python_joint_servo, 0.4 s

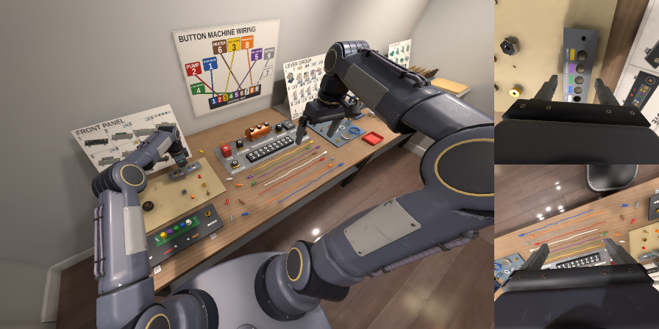R joints 25 2 19 82 -20 94 -8, 381 -367 355, 0 0 -100, 0 100 0, 110. L joints -5 72 10 38 -31 75 -57, 670 118 44, 0 0 -100, 97 26 0, 72. Torso joints 493. Base. Camera 47 -25 704, 62 -20 -76, -31 -95 0
right.servo_j([0.439, 0.032, 0.326, 1.432, -0.357, 1.634, -0.144])
right.gripper.move(0.110)
left.servo_j([-0.084, 1.263, 0.179, 0.671, -0.536, 1.306, -0.998])
left.gripper.move(0.072)
torso.move(0.493)
base.move(0.000, 0.000, 0.000)

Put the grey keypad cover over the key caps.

left.servo_j([-0.082, 1.281, 0.171, 0.673, -0.541, 1.285, -0.990])
left.gripper.move(0.032)
